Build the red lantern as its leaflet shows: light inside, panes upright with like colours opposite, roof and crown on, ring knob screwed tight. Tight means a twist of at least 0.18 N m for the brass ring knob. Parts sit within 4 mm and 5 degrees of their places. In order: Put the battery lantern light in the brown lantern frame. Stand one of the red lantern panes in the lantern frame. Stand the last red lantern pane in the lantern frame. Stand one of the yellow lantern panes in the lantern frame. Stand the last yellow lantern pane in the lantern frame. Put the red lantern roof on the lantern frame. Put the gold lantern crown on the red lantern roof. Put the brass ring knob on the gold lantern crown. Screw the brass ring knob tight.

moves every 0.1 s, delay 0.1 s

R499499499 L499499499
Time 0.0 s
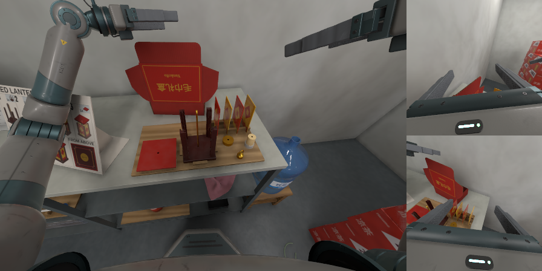C549 R564525344469550581593498537128e654538287 L472521402586507551550472418128e379575318

B496499500
B485496500
B471492500
B458488501
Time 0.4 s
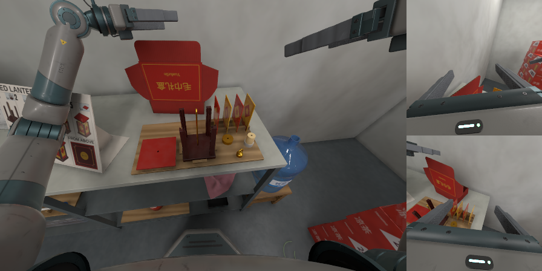C549 R564525344469550581593498537128e655538286 L472522401586507550550471418128e379575317

L502495492 B448485501
B442484501
B442484500
B446485500
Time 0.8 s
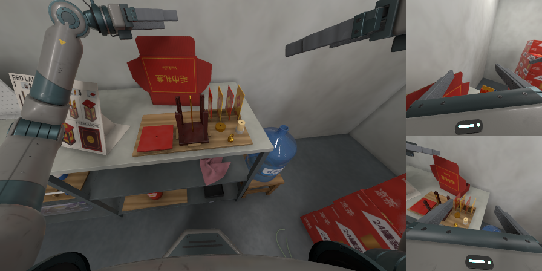C549 R564524344469550581593498537128e653538290 L472520401586507551550472418128e377575321

B454487501
L499501502 B464490501
B478494500
hold
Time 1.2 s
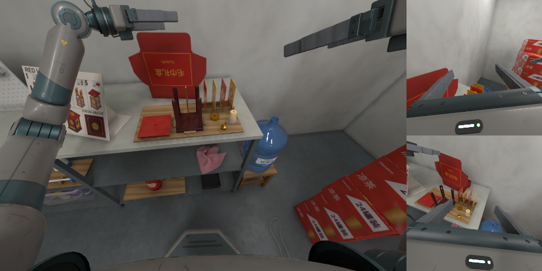C548 R564525345469550581593498537128e654539289 L472521402586507551550472418128e378575320

R498500502
hold
hold
hold
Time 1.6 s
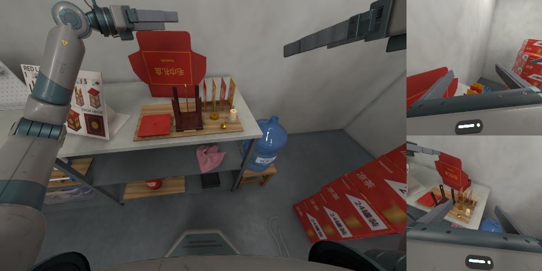C549 R564525345469550581593498537128e655539286 L472522402586507551550472418128e379575317

hold
hold
hold
hold
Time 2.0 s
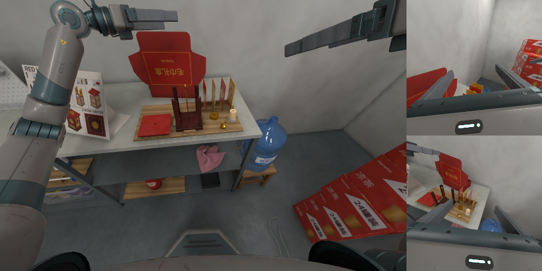C549 R564525344469550581593498537128e654538287 L472521402586507551550472418128e378575318

hold
hold
R497509506498501500460 L494509492500502503500
R495521514496502499460 L487521486500503507500
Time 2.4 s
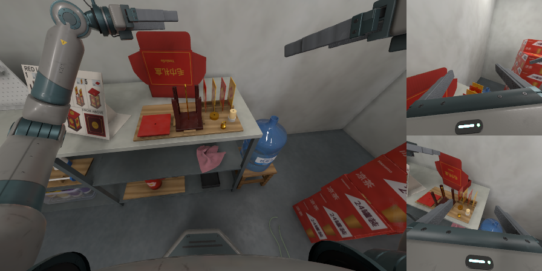C549 R564525344469550581593498537128e654538287 L472521401586507550550472418128e379575318

R491536525494504499460 L478537478500505513500
R487547531493504498471 L472548471500507516500
R485554533493504499500 L468554466500509519500
R484557533494504499500 L467557465499509520500
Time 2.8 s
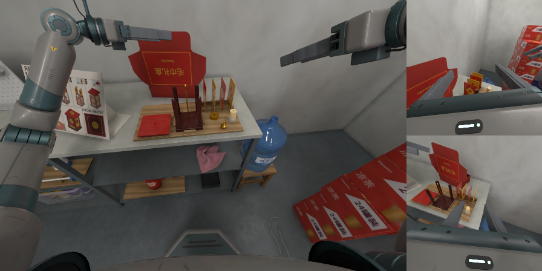C549 R561537353472556578594499534060e652542292 L465533395587519546549479416128e373577312

R484558532496503499500 L467557464499509520500
R483560530497503499500e488531519 L467558464499509520500
R482561529 L466558464499510520500
R482561527 L465558464499510520500
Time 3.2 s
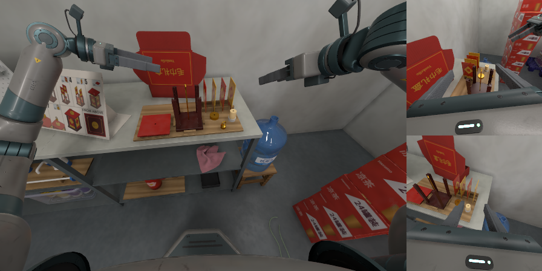C549 R556556364476560576595500530060e648551299 L455552383584538537544489411128e363578303

R482561526 L465558464499509520500
R482561526500500500500 L466556466499509520500
R482561526e486538510 L471547470499508517500
R482561526500500500500e485538509 L478536477499506514500
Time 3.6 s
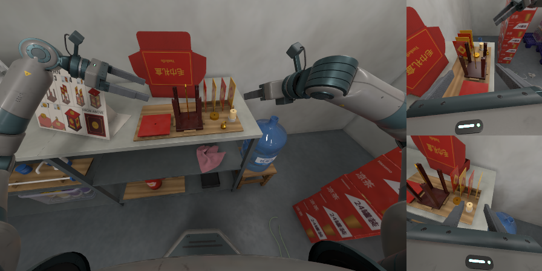C549 R550576373476561576595500530060e644563304 L444572372577557529537498407128e356579292

R483561526500501500500e484537509 L486522485
R483559526
R486550523 L498503496499501502500
R489538518500500500500
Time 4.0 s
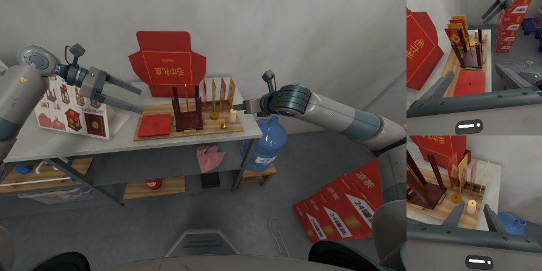C549 R544596382477561576596500529060e639575307 L439579368573564526533500406128e352579288

R494523511
L501499499
hold
hold
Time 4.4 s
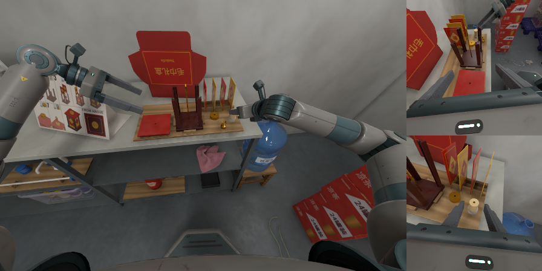C549 R542604386477562575596500529060e636581308 L439579368572564525533500405128e352578288

R500499499
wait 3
R501498498 L501498498
hold
L501498498
hold
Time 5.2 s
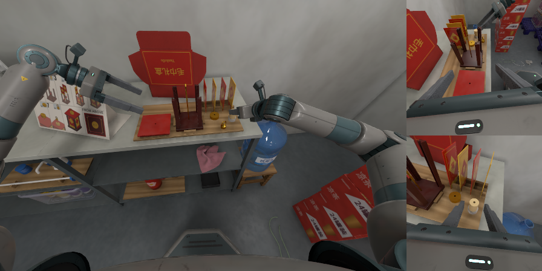C549 R542604385477561575596500529060e636581308 L439579368572564525533500405128e353578288

R500498499
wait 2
R498506505
R497514512
R495523519
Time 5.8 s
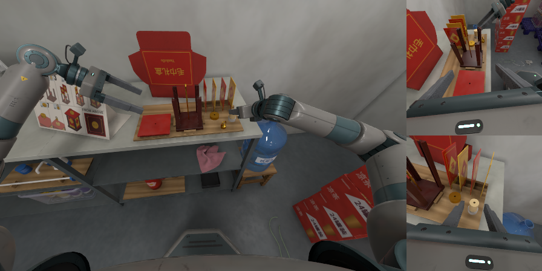C549 R542605386477561575596500529060e636581308 L439579368572564525533500405128e353578288

R494526522
R494525519e489512505
R495519514
R498511508
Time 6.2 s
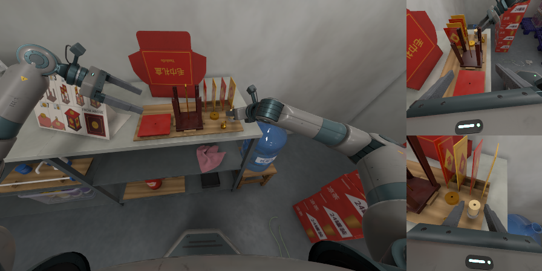C549 R539613393477562575596500529060e632586309 L439579368572564525533500405128e353578288

hold
R500501500
hold
R500500499500500500460
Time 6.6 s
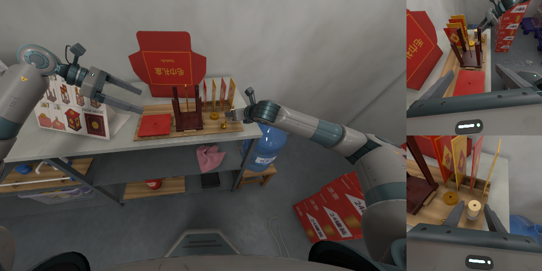C549 R539615395477561575596500529060e631587310 L439579368572564525533500405128e352578288

R500499499500500500460
R500499499500500500460
R500499499500500500490
R500497499500500500490
R500486499500500500490
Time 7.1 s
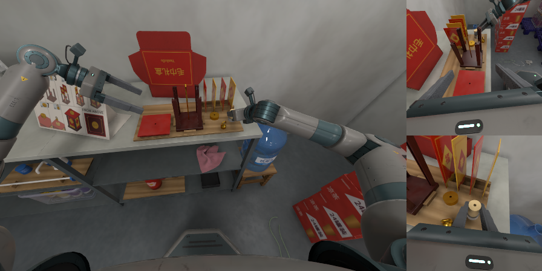C549 R539615395477562575596500529033e631587310 L439579368572564525533500405128e352578288

R499471499
R495453499
R489441498e488470522
R478435497e478467530
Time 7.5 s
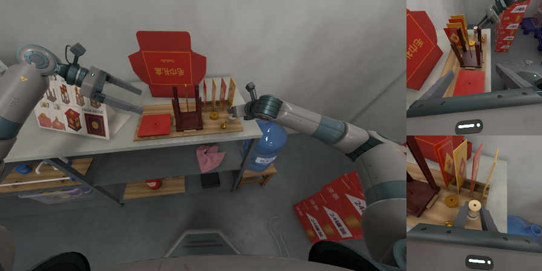C549 R538608395477562575596500529033e631584312 L439579368572564525533500405128e352578288

R468436496e470466535
R460438496
R456441495
R453443495
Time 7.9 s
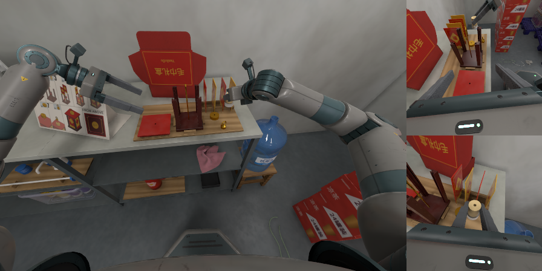C549 R530588394477562575596500529033e623573322 L439579368572564525533500405128e352578288

R450446495
R447448496
R445452496500501500500
R441458495501502500500e437467526
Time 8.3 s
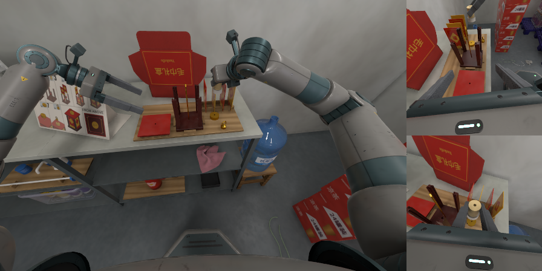C549 R516572393477562575596500529033e606562334 L439579368572564525533500405128e353578288

R438465493501503501500e433469523
R436474491501506501500e431462517
R439482490501509501500e433454512 Le501502501
R455491492501512500500e447454506
